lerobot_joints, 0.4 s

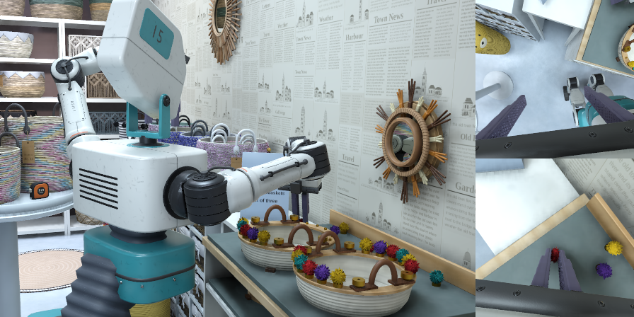R joints 101 9 -100 59 -83 75 -152, 631 -35 844, 24 10 -97, 37 -93 0, 16. L joints -3 143 36 87 -33 110 -152, 327 296 1156, 0 0 -100, 0 -100 0, 128. Torso joints 215. Base. Camera -646 -1027 1274, 70 70 -14, 71 -70 2
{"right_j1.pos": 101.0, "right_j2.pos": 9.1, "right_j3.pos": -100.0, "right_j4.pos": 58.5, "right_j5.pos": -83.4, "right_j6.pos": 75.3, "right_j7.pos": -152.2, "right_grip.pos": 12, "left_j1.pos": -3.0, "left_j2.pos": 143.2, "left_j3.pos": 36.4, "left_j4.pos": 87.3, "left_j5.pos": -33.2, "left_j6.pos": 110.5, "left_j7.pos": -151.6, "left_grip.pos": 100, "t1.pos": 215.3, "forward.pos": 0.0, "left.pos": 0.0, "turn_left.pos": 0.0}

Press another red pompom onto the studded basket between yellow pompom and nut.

{"right_j1.pos": 109.3, "right_j2.pos": 15.1, "right_j3.pos": -96.8, "right_j4.pos": 72.4, "right_j5.pos": -80.6, "right_j6.pos": 81.8, "right_j7.pos": -143.8, "right_grip.pos": 0, "left_j1.pos": -3.0, "left_j2.pos": 143.2, "left_j3.pos": 36.4, "left_j4.pos": 87.2, "left_j5.pos": -33.2, "left_j6.pos": 110.5, "left_j7.pos": -151.6, "left_grip.pos": 100, "t1.pos": 215.3, "forward.pos": 0.0, "left.pos": 0.0, "turn_left.pos": 0.0}
